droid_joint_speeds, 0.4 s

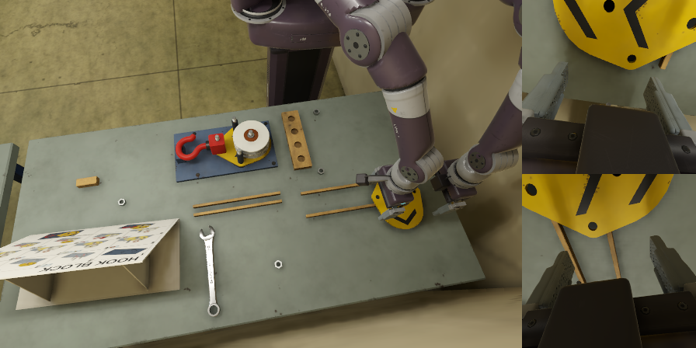R joints -31 69 27 43 0 42 -59, 496 76 68, 0 0 -100, 100 0 0, 94. L joints 5 72 -2 88 1 21 -95, 506 225 67, 1 0 -100, -100 0 -1, 94. Torso joints 889. Base. Camera 695 -278 816, -39 6 -92, 15 99 0

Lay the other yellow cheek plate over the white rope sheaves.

[0.00, 0.38, -0.15, -0.25, 0.00, 0.02, 0.00, 0.00, 0.02, 0.19, 0.06, -0.12, 0.01, -0.13, -0.01, 0.00, 0.000, 0.000, 0.000, 0.000]
